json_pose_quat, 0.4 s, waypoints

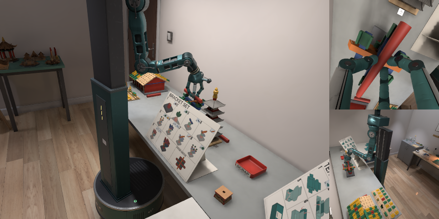R 328 -251 204, 0 0 -100, -94 33 0, 18, tips 0 -23 152, 13 7 150, -13 7 149. Base. Camera -648 -1053 729, 60 66 -45, 75 -66 5
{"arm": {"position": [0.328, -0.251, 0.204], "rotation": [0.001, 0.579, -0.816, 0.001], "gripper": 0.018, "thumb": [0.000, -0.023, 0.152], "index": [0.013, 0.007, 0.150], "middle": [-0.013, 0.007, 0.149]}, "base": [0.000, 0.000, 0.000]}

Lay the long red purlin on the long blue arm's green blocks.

{"arm": {"position": [0.327, -0.251, 0.196], "rotation": [-0.014, 0.579, -0.815, -0.012], "gripper": 0.004, "thumb": [0.000, -0.016, 0.149], "index": [0.010, 0.006, 0.148], "middle": [-0.009, 0.006, 0.148]}}
